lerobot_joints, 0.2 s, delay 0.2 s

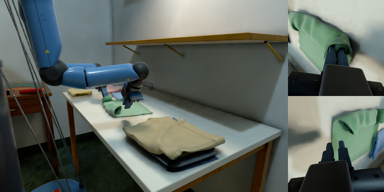R joints 15 -2 97 37 -102 172, 418 -169 81, 2 60 -80, 2 80 60, 14. L joints 11 0 87 40 -95 164, 430 139 46, 1 -65 -76, 10 75 -65, 7. Torso joints 746. Base. Camera 16 -956 350, 52 82 -25, 84 -54 0
{"right_j1.pos": 14.6, "right_j2.pos": -1.7, "right_j3.pos": 97.3, "right_j4.pos": 36.7, "right_j5.pos": -102.3, "right_j6.pos": 172.5, "right_grip.pos": 15, "left_j1.pos": 11.2, "left_j2.pos": 0.5, "left_j3.pos": 86.8, "left_j4.pos": 40.1, "left_j5.pos": -94.9, "left_j6.pos": 163.7, "left_grip.pos": 8, "t1.pos": 745.7, "forward.pos": 0.0, "left.pos": 0.0, "turn_left.pos": 0.0}

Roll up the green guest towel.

{"right_j1.pos": 14.6, "right_j2.pos": -1.8, "right_j3.pos": 97.3, "right_j4.pos": 36.7, "right_j5.pos": -102.3, "right_j6.pos": 172.5, "right_grip.pos": 15, "left_j1.pos": 11.4, "left_j2.pos": 0.7, "left_j3.pos": 85.7, "left_j4.pos": 40.9, "left_j5.pos": -94.6, "left_j6.pos": 158.8, "left_grip.pos": 9, "t1.pos": 745.7, "forward.pos": 0.1, "left.pos": 0.0, "turn_left.pos": 0.0}
